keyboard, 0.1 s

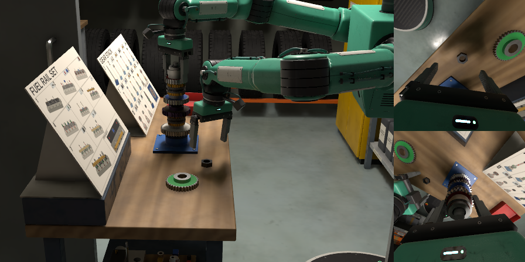R -62 430 1565, 1 100 0, -69 1 73, 66. L 39 585 1426, -10 99 3, -80 -6 -60, 104. Camera 1540, 0 36 93, 100 -1 0

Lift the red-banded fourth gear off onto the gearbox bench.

R> r17 x10 L> d1 r9 w4 k1 e7 j2
